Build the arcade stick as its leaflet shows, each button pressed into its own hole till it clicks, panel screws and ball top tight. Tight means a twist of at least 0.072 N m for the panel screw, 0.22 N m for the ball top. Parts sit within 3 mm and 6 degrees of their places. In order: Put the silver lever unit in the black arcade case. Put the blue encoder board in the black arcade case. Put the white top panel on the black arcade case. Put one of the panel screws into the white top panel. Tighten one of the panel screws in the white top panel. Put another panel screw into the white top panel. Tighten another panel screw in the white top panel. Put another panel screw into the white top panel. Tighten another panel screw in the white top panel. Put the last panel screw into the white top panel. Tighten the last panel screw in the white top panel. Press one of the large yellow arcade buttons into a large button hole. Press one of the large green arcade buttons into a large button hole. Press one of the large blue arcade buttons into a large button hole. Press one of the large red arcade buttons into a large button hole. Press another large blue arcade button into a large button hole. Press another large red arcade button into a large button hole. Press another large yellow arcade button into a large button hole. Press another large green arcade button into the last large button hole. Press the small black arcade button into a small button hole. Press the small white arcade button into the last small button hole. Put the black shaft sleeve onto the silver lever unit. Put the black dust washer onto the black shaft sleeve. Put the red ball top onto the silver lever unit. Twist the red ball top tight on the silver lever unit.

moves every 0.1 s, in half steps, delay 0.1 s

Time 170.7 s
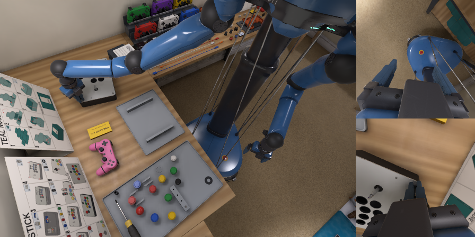C561 R393724391500600500434500425008e472656397 L629759332500600500411500545094e663676400

R500500500500608500500
R500500500500608500500
R500498500500608500500
R500498500500608500500
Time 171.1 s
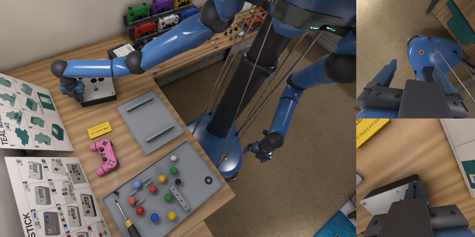C561 R393724391500600499400500497008e472657397 L629759332500600500411500545094e663676400

R500498500500608500500
R502498499500608500500
R502498499500608500500
R502498499500608500500
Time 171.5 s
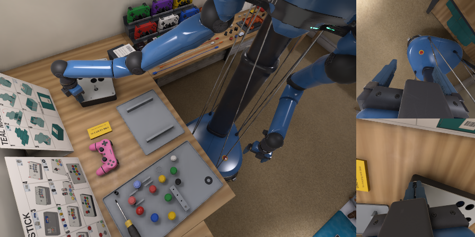C561 R393724391499600500430500571008e473657397 L629759332500600500411500545094e663676400

R500498500500608500500
R500498500500608500500
R502498499498608501500
R502498499498608501500
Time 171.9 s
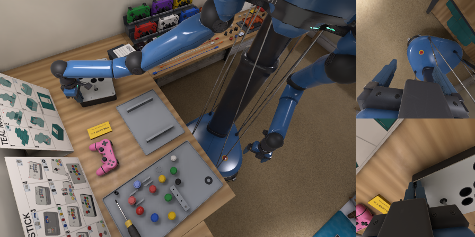C561 R393724391500600501505499600008e472657397 L629759332500600500411500545094e663676400

R502498499500608500500
R502498499500608500500
R502498499500608500500
R502498499500608500500
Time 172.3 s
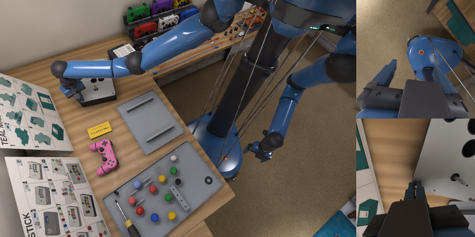C561 R393724391500600501577500564008e472657397 L629759332500600500411500545094e663676400

R502498499498608501500
R502498499498608501500
R502498499500608500500
R502498499500608500500
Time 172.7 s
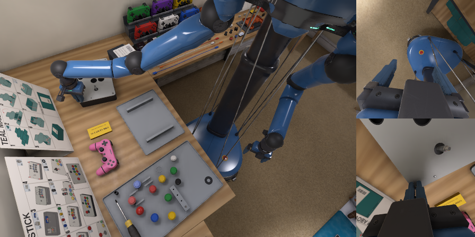C561 R393724391500600501599500487008e472657397 L629759332500600500411500545094e663676400

R502498499500608500500
R502498499500608500500
R502498499500602500510
R502498499500566500507
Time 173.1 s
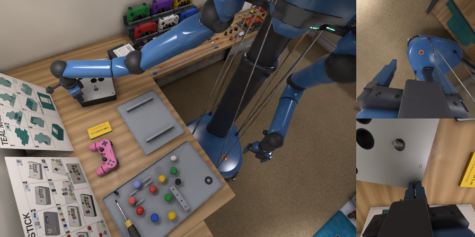C561 R393724391501600501558500418008e472656397 L629759332500600500411500545094e663676400

R502498499500528500500
hold
hold
hold
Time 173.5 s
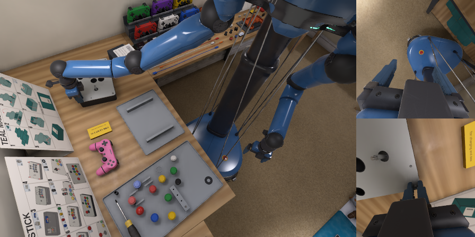C561 R393724390501600500529500404018e472656397 L629759332500600500411500545094e663676400

hold
hold
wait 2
R500500500500454500500
R500500500500408500500
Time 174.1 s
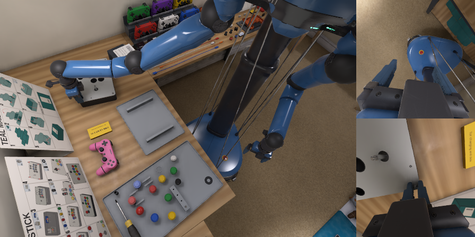C561 R393724390501600500530500404015e472656397 L629759332500600500411500545094e663676400

R500498500500392500500
R500498500500390500500
R500500500500392500500
R500500500500392500500
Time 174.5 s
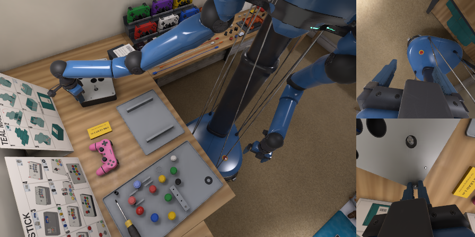C561 R393724390500600501588500452015e472656397 L629759332500600500411500545094e663676400

R500500500500390500500
R500500500500390500500
R500498500500390500500
R500498500500390500500
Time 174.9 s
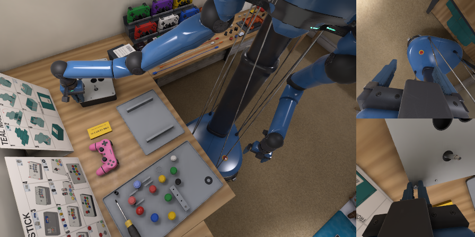C561 R393724390500600501595500532015e472657397 L629759332500600500411500545094e663676400

R500500500499392498500
R498500501500392500500
R498498501500390500500
R503500500500390500500
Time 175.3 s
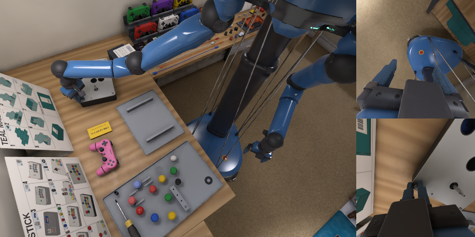C561 R393724390499600500540500592015e473657397 L629759332500600500411500545094e663676400

R500498500500392500500
R500500500500392500500
R500498500500390500500
R500500500500390500500
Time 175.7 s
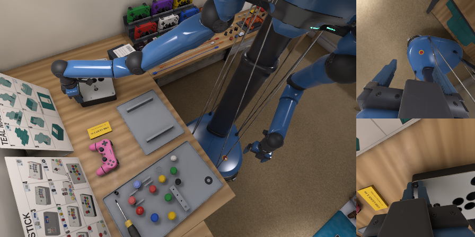C561 R393724390499600499459500591015e473657397 L629759332500600500411500545094e663676400

R500500500500390500500
R500500500500390500500
R500500500500392500500
R500498500501392502500
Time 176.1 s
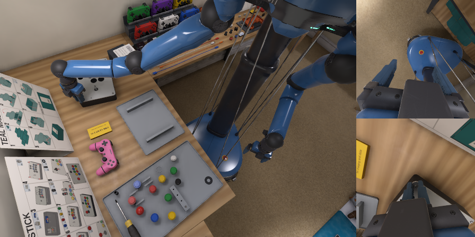C561 R393724390500600499404500530015e472657397 L629759332500600500411500545094e663676400

R501498502501390502500
R503500500500390500500
R500500500500392500500
R500500500500392500500
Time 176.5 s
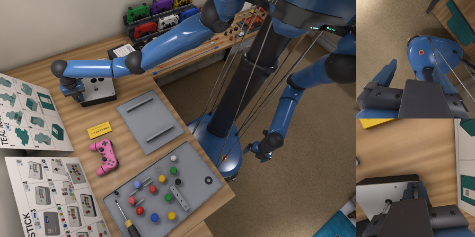C561 R393724391500600499414500449015e472657397 L629759332500600500411500545094e663676400

R500500500500390500500
R500498500500398500485
R500498500500440500500
R502500499500492500500
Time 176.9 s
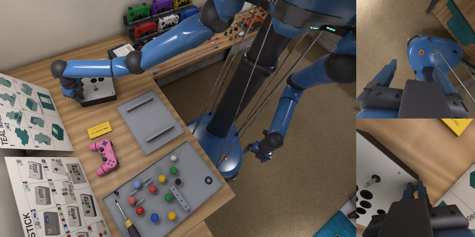C561 R393724391501600500478500403015e472656397 L629759332500600500411500545094e663676400

R500500500500548500500
R500500500500590500500
R500500500500606500500
R500500500500608500500
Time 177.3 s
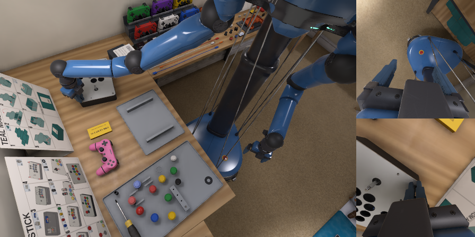C561 R393724391501600500451500413008e472656397 L629759332500600500411500545094e663676400

R500500500500608500500
R500500500500608500500
R500500500500608500500
R500500500500608500500
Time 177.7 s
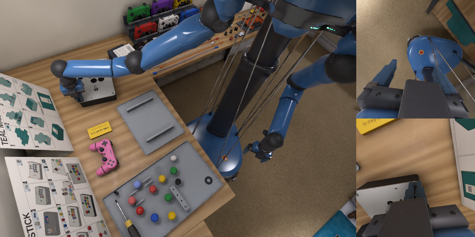C561 R393724391500600499403500476008e472657397 L629759332500600500411500545094e663676400

R500500500500608500500
R500500500500608500500
R500500500500608500500
R502500499500608500500
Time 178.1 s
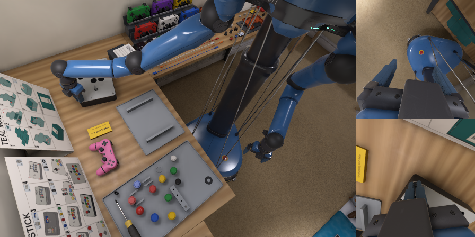C561 R393724391500600499417500556008e472657397 L629759332500600500411500545094e663676400

R502500499500608500500
R502500499500608500500
R500500500500608500500
R500500500500608500500
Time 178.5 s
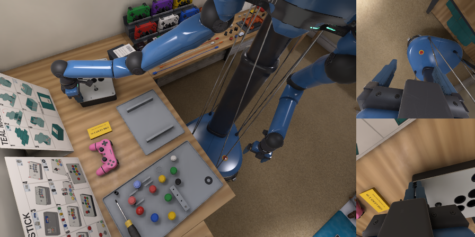C561 R393724391499600500485500599008e473657397 L629759332500600500411500545094e663676400

R502500499500608500500
R502500499500608500500
R502500499500608500500
R502500499500608500500
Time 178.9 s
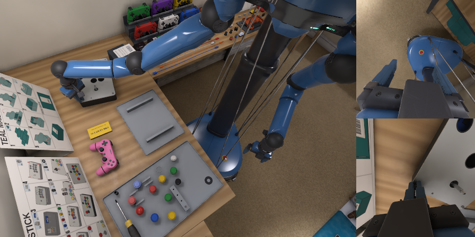C561 R393724391499600501562500578008e472657397 L629759332500600500411500545094e663676400

R502500499498608501500
R502500499498608501500
R502498499500606500500
R502498499500608500500
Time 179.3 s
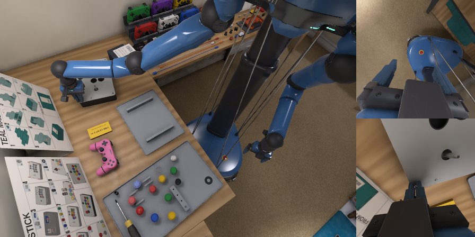C561 R393724391500600501600500507008e472657397 L629759332500600500411500545094e663676400

R502498499500608500500
R502498499500608500500
R502498499500608500500
R502498499498600501510
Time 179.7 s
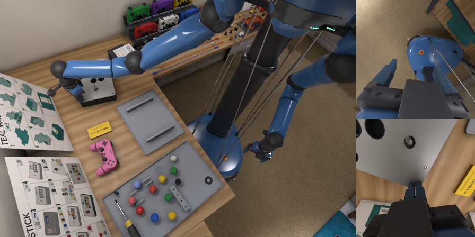C561 R393724391501600501573500432008e472656397 L629759332500600500411500545094e663676400

R502498499498566501507
R502498499500528500500
R500498500500508500500
R500498500500502500500
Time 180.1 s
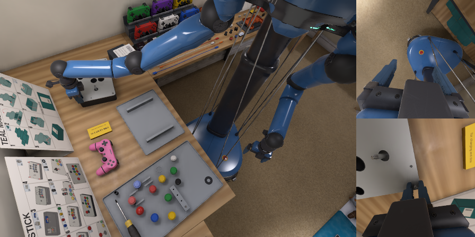C561 R393724390501600500530500405015e472657397 L629759332500600500411500545094e663676400

hold
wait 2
R500500500
hold
hold
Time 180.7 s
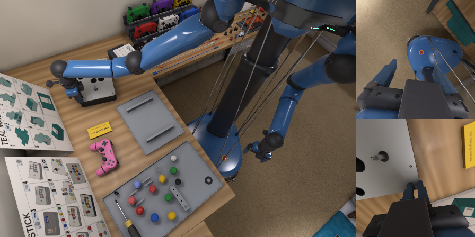C561 R393724390501600500530500404015e472656397 L629759332500600500411500545094e663676400

R500500500500454500500
R500500500500408500500
R500500500500392500500
R500498500500390500500
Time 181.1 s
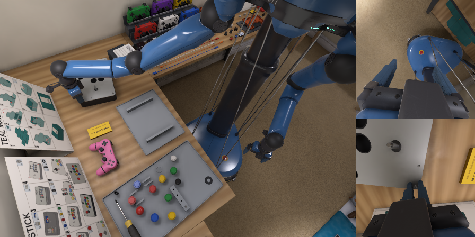C561 R393724390500600500568500427015e472656397 L629759332500600500411500545094e663676400

R500498500500390500500
R500500500500392500500
R500500500500390500500
R500500500500390500500
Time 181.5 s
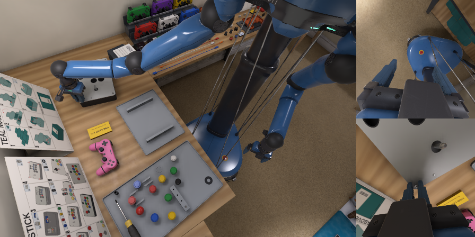C561 R393724390500600501600500501015e472657397 L629759332500600500411500545094e663676400

R501500502500390500500
R500498500500392500500
R500498500500392500500
R500498500500390500500
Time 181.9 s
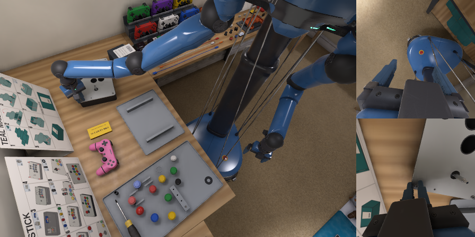C561 R393724390499600500566500575015e473657397 L629759332500600500411500545094e663676400

R500500500500390500500
R500500500500390500500
R500500500500390500500
R500498500500390500500
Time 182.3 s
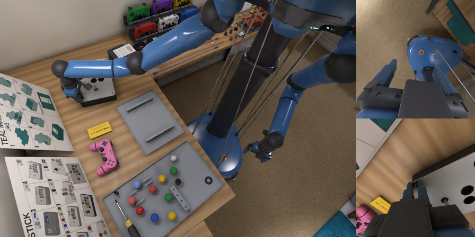C561 R393724390499600500488500599015e473658397 L629759332500600500411500545094e663676400

R500498500500392500500
R500500500500392500500
R500500500500390500500
R500500500501390502500
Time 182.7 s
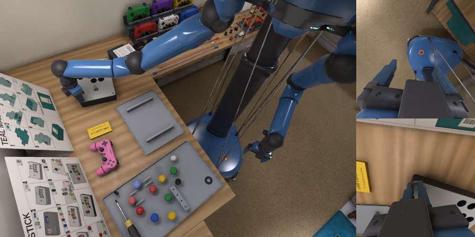C561 R393724390500600499418500558015e472657397 L629759332500600500411500545094e663676400

R501500502501392502500
R501500502500390500500
R500498500500390500500
R500498500500392500500
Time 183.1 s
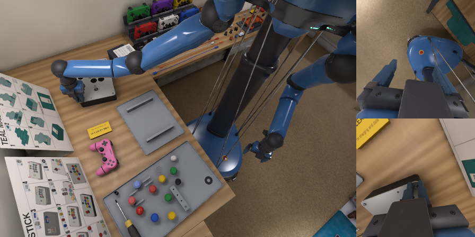C561 R393724391500600499402500478015e472657397 L629759332500600500411500545094e663676400

R500500500500390500500
R500500500500390500500
R500500500500392500500
R500500500500400500485
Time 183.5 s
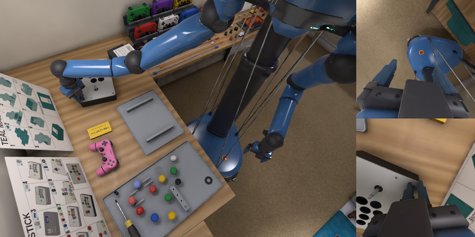C561 R393724391501600499451500413015e472656397 L629759332500600500411500545094e663676400

R500500500500440500500
R502498499500492500500
R502498499500548500500
R500500500500588500500
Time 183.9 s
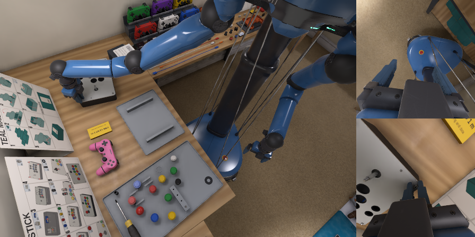C561 R393724390501600500477500403010e472656397 L629759332500600500411500545094e663676400

R500500500500606500500
R500500500500608500500
R500500500500608500500
R500500500500608500500
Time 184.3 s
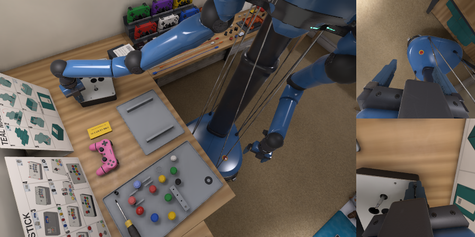C561 R393724390501600499415500448008e472656397 L629759332500600500411500545094e663676400

R500500500500608500500
R500500500500608500500
R500500500500608500500
R500500500500608500500
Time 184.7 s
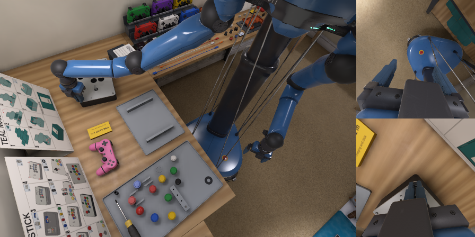C561 R393724390500600499404500527008e472657397 L629759332500600500411500545094e663676400

R500500500500608500500
R502500499500608500500
R502500499500608500500
R502500499500608500500
